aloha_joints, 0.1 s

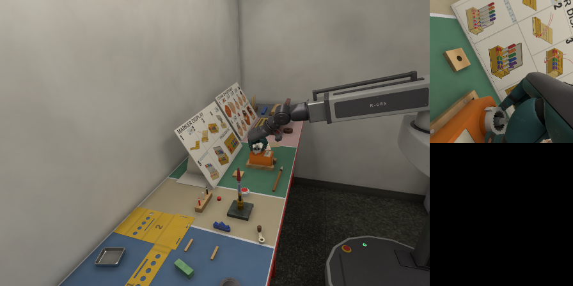R joints 5 77 41 -15 -37 -9, 673 -90 886, 4 -35 -93, 99 11 1, 16, tips 15 20 122, 15 69 123, 7 32 70, -8 28 65, -17 31 57. Torso joints 691. Base. Camera 506 902 1413, 32 -84 -43, -95 -31 -9
[0.089, 1.350, 0.041, -0.270, -0.649, -0.163, 0.17, 0.015, 0.020, 0.122, 0.015, 0.069, 0.123, 0.007, 0.032, 0.070, -0.008, 0.028, 0.065, -0.017, 0.031, 0.057, 0.691, 0.000, 0.000, 0.000]

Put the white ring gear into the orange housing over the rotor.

[0.089, 1.349, 0.040, -0.271, -0.648, -0.161, 0.01, 0.016, 0.025, 0.121, 0.016, 0.064, 0.122, 0.007, 0.032, 0.070, -0.008, 0.028, 0.063, -0.017, 0.031, 0.057, 0.691, 0.000, 0.000, 0.000]
